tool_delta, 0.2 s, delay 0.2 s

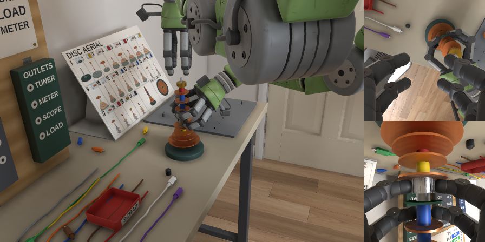R -31 415 860, -81 51 -29, 34 0 -94, 21, tips 18 -19 131, 18 18 131, -18 15 130, -18 -15 130. L -16 249 812, 0 100 -1, 11 1 99, 42, tips 19 32 147, 18 -26 147, -18 -26 147, -18 26 147. Base. Camera 520, -2 44 90, 100 4 0

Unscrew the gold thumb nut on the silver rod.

R500500500500500500496t500501499i500498499m500500500r500500500 L487550515499500534490t500493499i500503500m500503500r500497500 B500500500
